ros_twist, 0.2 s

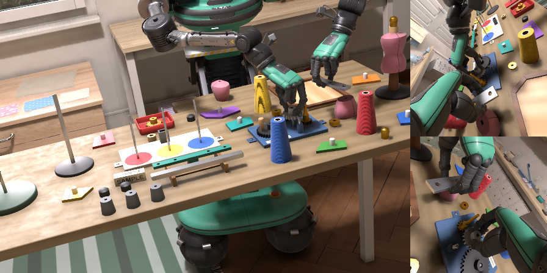R 618 122 69, 0 0 -100, 64 77 0, 14, tips 15 32 124, 24 61 125, 6 61 125, -10 43 57, -22 42 51. L 559 238 108, 0 0 -100, -50 86 0, 20, tips 15 -28 124, 23 -63 125, 7 -64 125, -10 -43 56, -22 -41 51. Camera 2001 -187 671, -91 4 -42, 11 98 -14

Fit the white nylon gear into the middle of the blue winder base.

right_twist: {linear: {x: -0.002, y: -0.005, z: -0.026}, angular: {x: 0.00, y: 0.00, z: 0.00}}
right_gripper: {position: 0.000}
right_thumb: {thumb_x: 0.000, thumb_y: 0.000, thumb_z: 0.000}
right_index: {index_x: 0.000, index_y: 0.000, index_z: 0.000}
right_middle: {middle_x: 0.000, middle_y: 0.000, middle_z: 0.000}
right_ring: {ring_x: 0.000, ring_y: 0.000, ring_z: 0.000}
right_little: {little_x: 0.000, little_y: 0.000, little_z: 0.000}
left_twist: {linear: {x: 0.000, y: 0.000, z: 0.000}, angular: {x: 0.00, y: 0.00, z: 0.00}}
left_gripper: {position: 0.006}
left_thumb: {thumb_x: 0.000, thumb_y: 0.000, thumb_z: 0.000}
left_index: {index_x: 0.000, index_y: 0.000, index_z: 0.000}
left_middle: {middle_x: 0.000, middle_y: 0.000, middle_z: 0.000}
left_ring: {ring_x: 0.000, ring_y: 0.000, ring_z: 0.000}
left_little: {little_x: 0.000, little_y: 0.000, little_z: 0.000}
